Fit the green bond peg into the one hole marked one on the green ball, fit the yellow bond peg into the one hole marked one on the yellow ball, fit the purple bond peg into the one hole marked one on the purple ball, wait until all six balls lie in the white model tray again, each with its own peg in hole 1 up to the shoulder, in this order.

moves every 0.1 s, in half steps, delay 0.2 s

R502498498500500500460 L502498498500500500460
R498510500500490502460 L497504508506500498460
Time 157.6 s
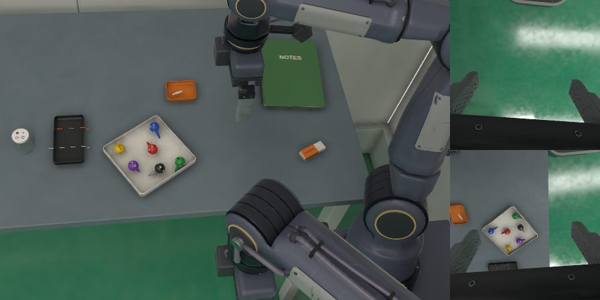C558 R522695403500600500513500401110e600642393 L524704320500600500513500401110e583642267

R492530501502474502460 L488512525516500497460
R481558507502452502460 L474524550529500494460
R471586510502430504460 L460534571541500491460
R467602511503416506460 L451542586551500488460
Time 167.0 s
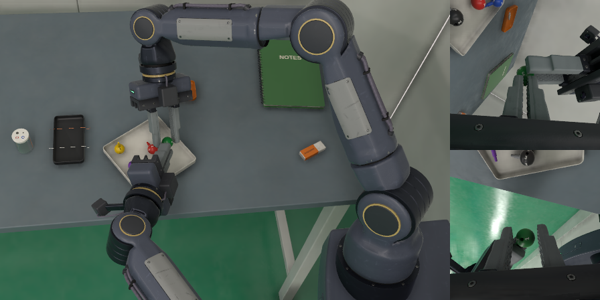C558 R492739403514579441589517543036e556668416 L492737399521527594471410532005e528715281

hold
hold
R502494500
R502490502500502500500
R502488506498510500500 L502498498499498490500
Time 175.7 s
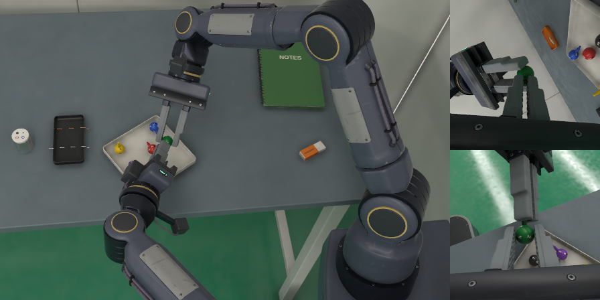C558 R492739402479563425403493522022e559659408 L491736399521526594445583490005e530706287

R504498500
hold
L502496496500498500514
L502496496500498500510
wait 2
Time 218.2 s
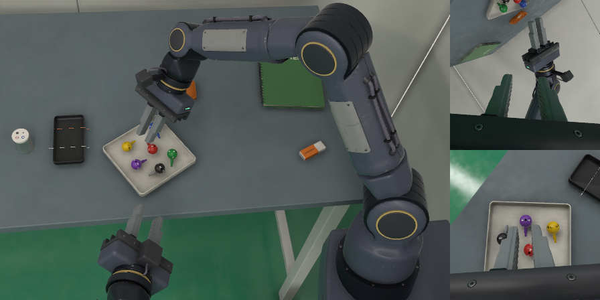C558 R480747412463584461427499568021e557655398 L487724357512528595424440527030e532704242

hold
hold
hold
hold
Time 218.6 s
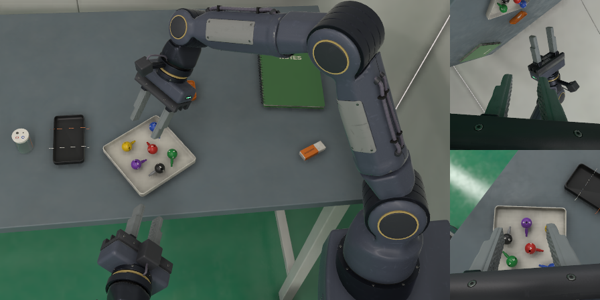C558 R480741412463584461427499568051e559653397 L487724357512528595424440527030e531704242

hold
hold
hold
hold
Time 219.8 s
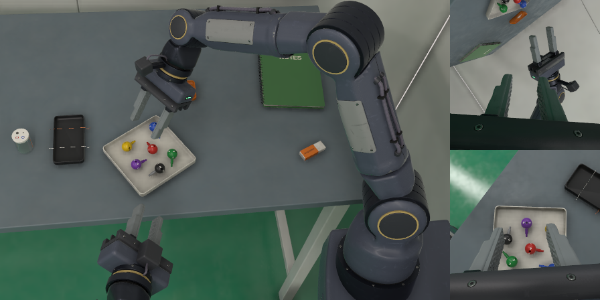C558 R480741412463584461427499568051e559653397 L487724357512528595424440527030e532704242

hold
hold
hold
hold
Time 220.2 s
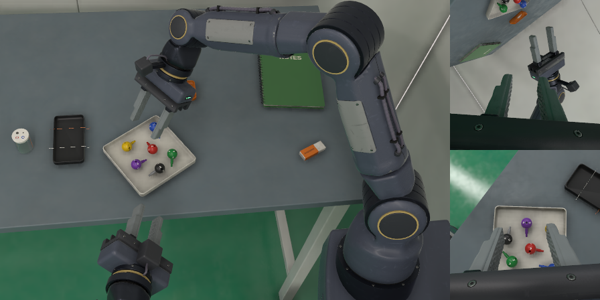C558 R480741412463584461427499568051e559653397 L487724357512528595424440527030e531704242

done
